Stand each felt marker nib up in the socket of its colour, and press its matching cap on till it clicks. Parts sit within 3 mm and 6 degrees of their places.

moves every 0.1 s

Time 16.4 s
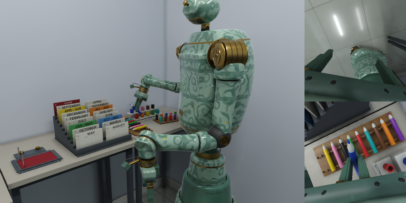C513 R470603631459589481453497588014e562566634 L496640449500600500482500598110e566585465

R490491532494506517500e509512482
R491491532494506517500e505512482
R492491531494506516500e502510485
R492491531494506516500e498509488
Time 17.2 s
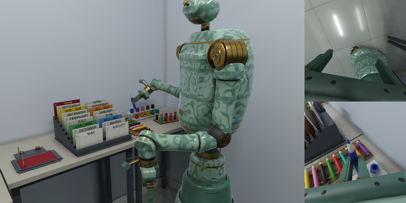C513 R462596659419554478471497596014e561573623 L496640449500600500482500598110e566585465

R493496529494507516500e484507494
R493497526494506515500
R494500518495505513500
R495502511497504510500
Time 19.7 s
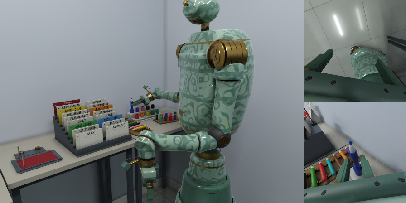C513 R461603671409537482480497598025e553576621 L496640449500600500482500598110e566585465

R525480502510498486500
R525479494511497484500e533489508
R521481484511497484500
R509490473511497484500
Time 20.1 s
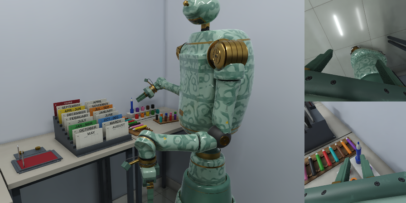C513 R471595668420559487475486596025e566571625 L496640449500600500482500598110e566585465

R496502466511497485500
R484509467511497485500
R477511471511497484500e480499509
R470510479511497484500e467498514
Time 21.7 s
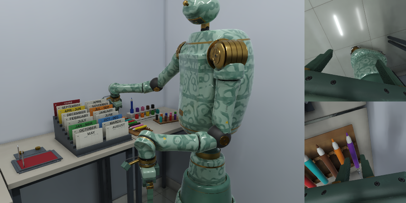C513 R433619655495593537438469572025e506558625 L496640449500600500482500598110e566585465

R500503498
hold
hold
R499508501
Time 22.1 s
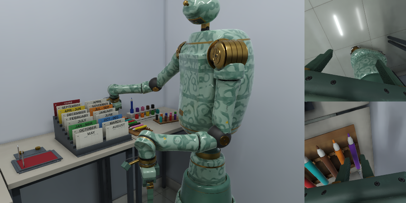C513 R433620655497593537438469572025e505558624 L496640449500600500482500598110e566585465

R497516503500499500500
R496517503
R497513502
R499507501
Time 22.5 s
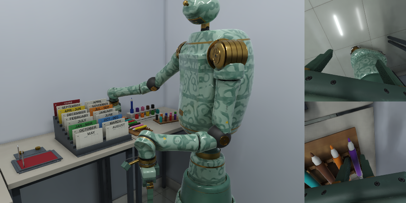C513 R431626656497593537437469571025e502557621 L496640449500600500482500598110e566585465

R500502501
hold
hold
R500500500500500500475
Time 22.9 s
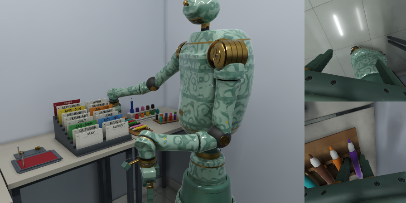C513 R431627656496593537437469571025e501557621 L496640449500600500482500598110e566585465

hold
hold
hold
R501499500499500501500
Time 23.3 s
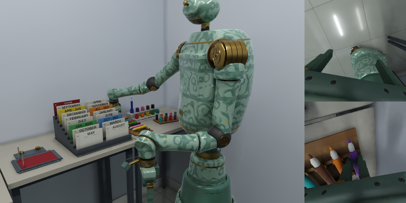C513 R431627656496593537437469571014e501557621 L496640449500600500482500598110e566585465

R501493499498501504500
R502486499496502508500
R504478498493503512500
R506473497491504515500
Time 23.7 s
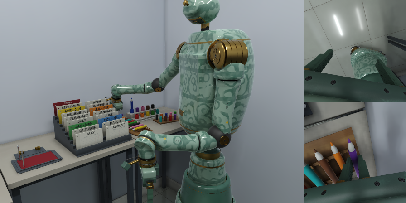C513 R432620656484594530444466576014e510559627 L496640449500600500482500598110e566585465

R509472497491505517500
R512472498491505517500
R517474499491504517500
R521477499491504517500
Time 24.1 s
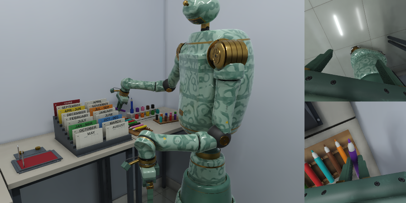C513 R438609655462590520459464584014e528561636 L496640449500600500482500598110e566585465

R523481501491504516500
R524485502491504516500
R525487503491504517500e548511493
R527488505491505518500
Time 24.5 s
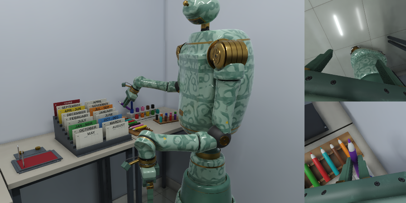C513 R448602656442581511472468591014e549564637 L496640449500600500482500598110e566585465

R528489508491505517500
R528489510491505517500
R527490514491505517500
R525490517491504517500
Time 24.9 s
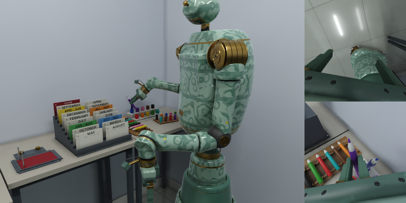C513 R460597661424565506486475596014e567567631 L496640449500600500482500598110e566586465

R523491520491504517500e525503484
R521492523491505517500
R518494526491505517500
R514496527492505517500
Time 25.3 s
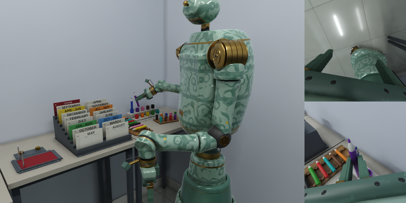C513 R469594671411545504498487599014e575568626 L496640449500600500482500598110e566585465

R506499524492505517500
R499502519492505517500
R496503513493504514500
R497502508495503510500
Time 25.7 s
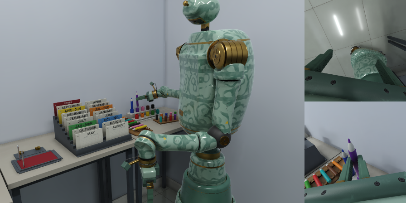C513 R468595678403524506506498600014e569574620 L496640449500600500482500598110e566586465

R499501503497501505500
R500500501
R499499500500500500500
hold
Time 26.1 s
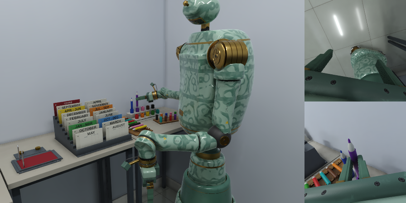C513 R468595679402521506506500600014e567575619 L496640449500600500482500598110e566585465

R500500499
R501504500
R501507500
R500509500501500500500
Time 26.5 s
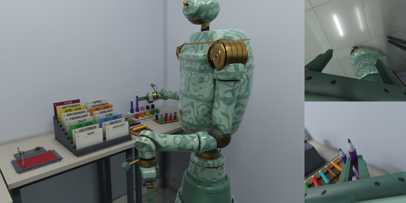C513 R468597679402521506506500600014e566575619 L496640449500600500482500598110e566585465

R500509500
R500512500
R500516500
R500515500
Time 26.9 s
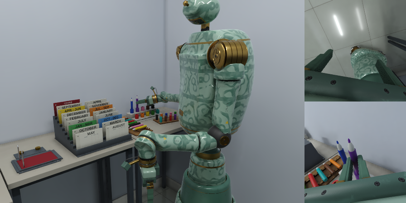C513 R468603679402521506506499600014e563576618 L496640449500600500482500598110e566585465

R500511500
R500505500
hold
R500500500
hold
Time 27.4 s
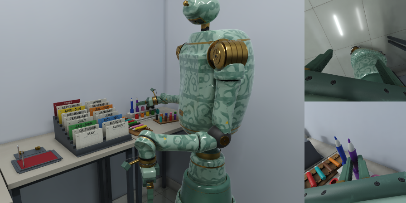C513 R468605679402521506506499600014e562577617 L496640449500600500482500598110e566585465

R500500500500500500511
hold
R501498500500500499500
R506494500501499496500
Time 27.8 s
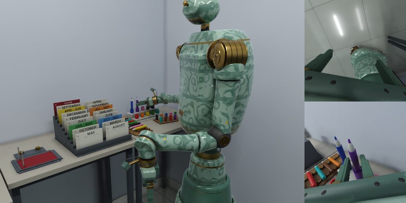C513 R469605679403523506506499600025e562577617 L496640449500600500482500598110e566586465

R513490499503497492500
R519485498505496488500
R522482496506495485500
R523483488507495484500
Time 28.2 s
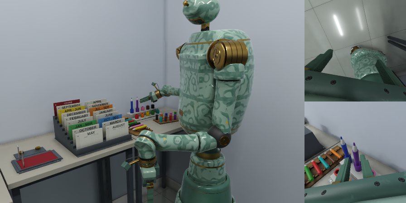C513 R477598678409541503499491600025e575570623 L496640449500600500482500598110e566585465

R521486479507495484500
R514494471507495484500
R507501467507494484500e518482507
R501506465506494483500e509487508
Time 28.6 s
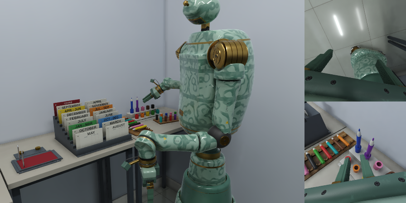C513 R483596665421561502488481597025e588560627 L496640449500600500482500598110e566585465

R498508465506494483500e501491509
R497510466507495483500
R496511467507495484500
R494512467506495484500
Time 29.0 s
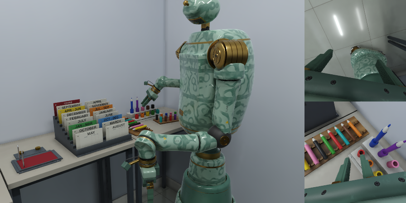C513 R481601650438579504475476594025e586557630 L496640449500600500482500598110e566585465

R494513467506495483500
R494512468506495483500
R494512468506494483500
R494512467506494483500e462503515
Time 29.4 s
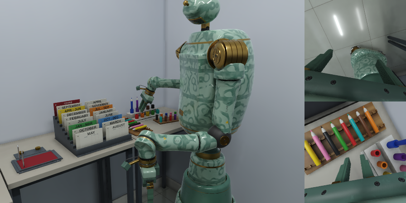C513 R478607636459591509461474589025e575557638 L496640449500600500482500598110e566585465

R494512467507495483500
R494512467507495483500
R495513468506495483500
R495513469506495483500
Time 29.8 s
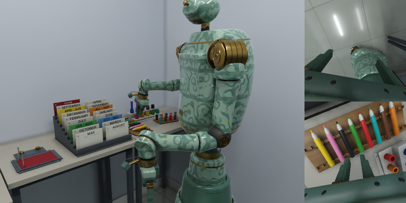C513 R476612622482597517449476583025e555559641 L496640449500600500482500598110e566585465

R495513469507495483500e452515487
R495513471507495483500
R496513473506494484500
R497511481505495487500
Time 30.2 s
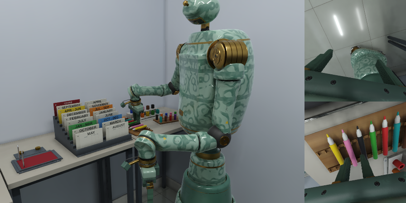C513 R474618610504596526438482576025e536566634 L496640449500600500482500598110e566585465

R498509489504497490500
R499505495502498494500
hold
hold
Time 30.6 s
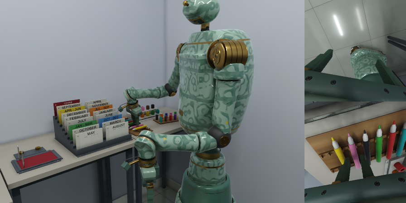C513 R473620608510595529435484574025e529568629 L496640449500600500482500598110e566585465

hold
hold
R500508502
R499516503500501501500
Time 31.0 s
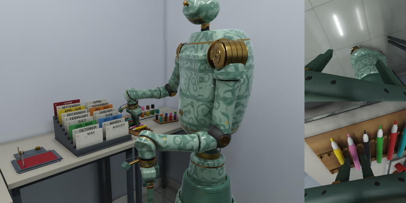C513 R473622609510595529435484574025e530568629 L496640449500600500482500598110e566585465

R499517502
R499513501
R500507500
R500502500
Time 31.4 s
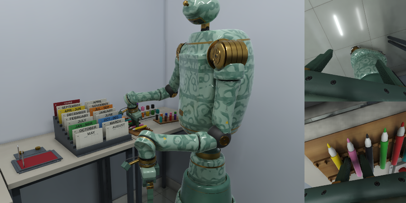C513 R473627609510595529435484575025e531569628 L496640449500600500482500598110e566585465

hold
R500500500
R500500500500500500474
hold
hold
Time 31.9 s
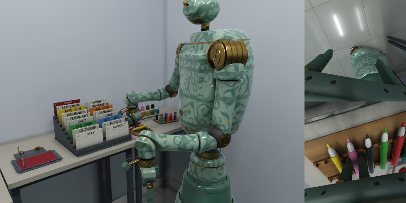C513 R473627609510595529435484575014e531569628 L496640449500600500482500598110e566585465

hold
R500498500
R500491500498501503500
R501483501497502508500
R502478508495504512500e521490519
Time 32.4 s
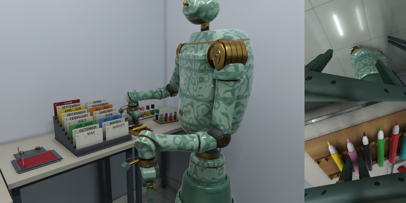C513 R473624610505596527437482576014e533568631 L496640449500600500482500598110e566585465

R501475517494505514500e527485523
R500476524493506515500e532481525
R500479529493506516500e536480523
R500482531493505516500e540482518
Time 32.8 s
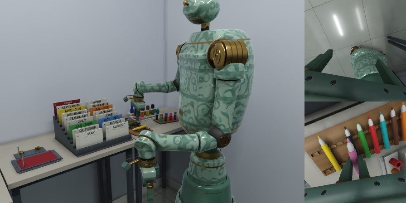C513 R473614619485597517449478583014e547560641 L496640449500600500482500598110e566585465

R500484532494505516500e541487510
R501485533494505516500e542492502
R501486534494506517500
R501487534494506517500
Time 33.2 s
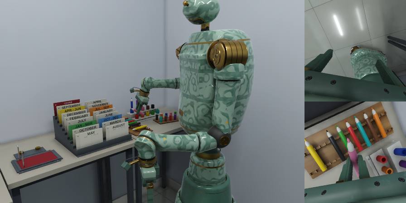C513 R473607633463592509461476589014e564556643 L496640449500600500482500598110e566585465

R502489534494506516500
R503489534493505516500
R503489534493505516500
R503490534494506517500
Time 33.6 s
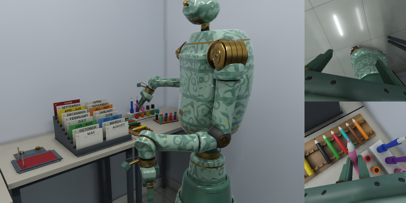C513 R474602648443582503474477594014e577555638 L496640449500600500482500598110e566585465

R504491534494506517500
R505491534494506517500e513503488
R505491534494505516500e508505489
R505492534493505516500e503507491
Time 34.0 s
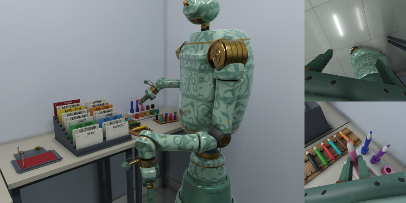C513 R476598663424565502487482598014e584557633 L496640449500600500482500598110e566585465

R505492534493506516500e499510491
R505493535494506516500
R504494534494506516500
R504495532494506517500
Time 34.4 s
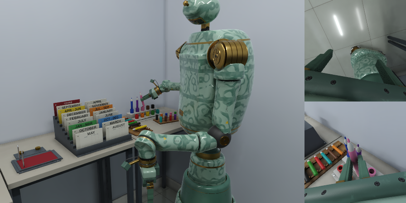C513 R478596678411546503499491600014e581562629 L496640449500600500482500598110e566585465

R503497528494505516500
R501500521495504513500
R499501513496503509500
R499501506498502505500
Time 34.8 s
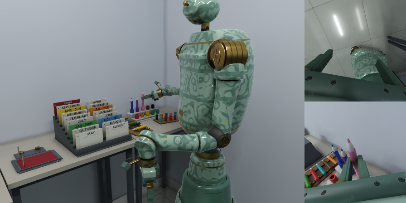C513 R478595688404528506506499600014e573568626 L496640450500600500482500598110e566585465

hold
hold
hold
hold
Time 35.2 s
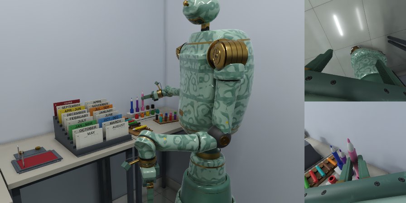C513 R478595688404526506507500600014e572569626 L496640449500600500482500598110e566585465

R500499500e491507493
Re481514486
Re476517484
R500500501e475515485
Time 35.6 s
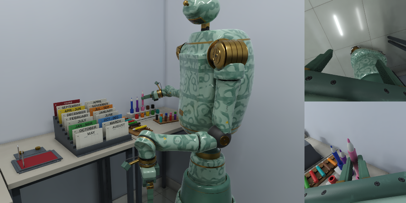C513 R478595688404526506506500600014e566574621 L496640449500600500482500598110e566585465

Re473513486
Re479508490
hold
hold
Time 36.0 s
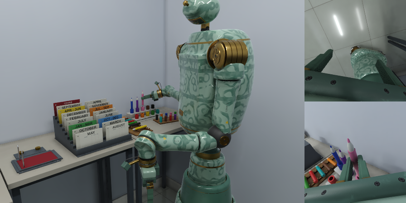C513 R478595688404526506506500600014e557577617 L496640449500600500482500598110e566585465

hold
R500504499
R499508498
R499510499
R500510500
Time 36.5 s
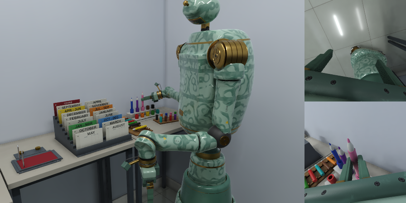C513 R478598688404526506506500600014e556578617 L496640449500600500482500598110e566585465

R501512500
R500515500
R500515500
R500511500
